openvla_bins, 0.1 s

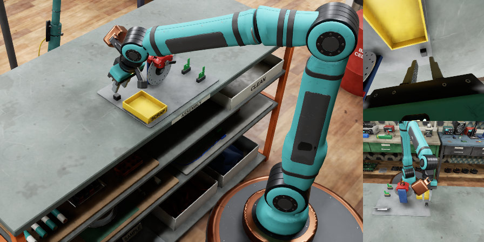R -204 -115 1615, -34 48 81, -67 48 -57, 30. Camera 1071, 4 -74 -67

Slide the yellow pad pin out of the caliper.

139 117 119 128 128 128 60
